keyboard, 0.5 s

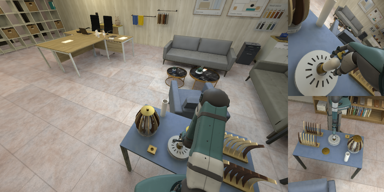R 308 873 434, 0 100 0, 38 0 92, 17, tips -5 24 124, 33 67 125, 6 44 69. Base. Camera 1820, 0 66 75, 100 0 0

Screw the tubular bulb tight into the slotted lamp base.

> x17 thumb 14 9 0 index -9 -11 -3
